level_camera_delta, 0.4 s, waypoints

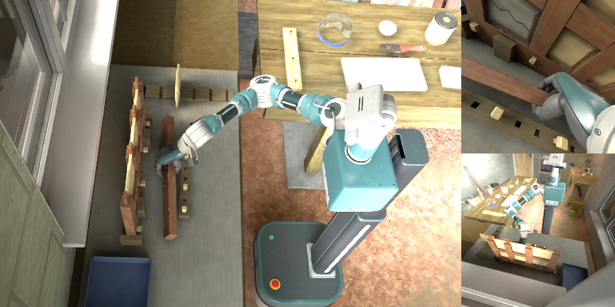R -64 1573 807, 3 98 -19, -100 3 -1, 14, tips 15 37 122, 21 70 125, 4 63 123, -13 68 121, -28 80 110. Base. Camera 1615, 8 86 50, 100 -10 0

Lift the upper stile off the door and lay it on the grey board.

R500499500500500500508t500500501i500511501m500508500r501510501l502503500 B500500500
